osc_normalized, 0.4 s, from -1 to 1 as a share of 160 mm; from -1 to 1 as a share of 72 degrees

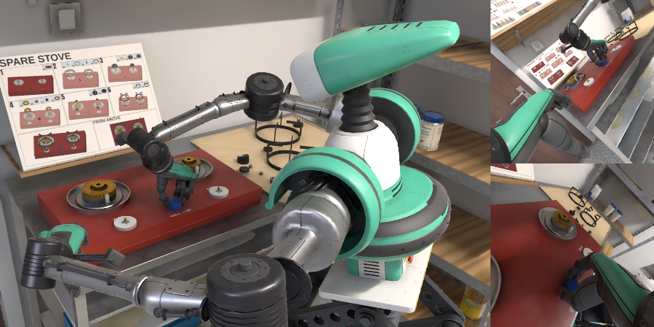R 495 35 79, 1 1 -100, -22 -98 -1, 18, tips 25 29 123, 24 58 124, 6 65 126, -10 43 56, -22 42 51. L 480 381 120, 23 -32 -92, -52 76 -39, 90, tips 15 6 125, 21 -99 126, 4 -99 125, -12 -100 122, -28 -99 104. Base. Camera -115 938 729, 38 -81 -44, -89 -44 5

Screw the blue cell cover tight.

[0.000, 0.000, 0.000, 0.000, 0.000, 0.000, 0.21, -0.028, -0.070, 0.006, 0.006, 0.099, 0.005, 0.001, 0.063, -0.001, 0.001, -0.008, 0.019, -0.004, -0.001, 0.010, 0.000, 0.000, 0.000, 0.000, 0.000, 0.000, -0.87, 0.000, 0.000, 0.000, 0.000, 0.000, 0.000, 0.000, 0.000, 0.000, 0.000, 0.000, 0.000, 0.000, 0.000, 0.000, 0.000, 0.000, 0.000]
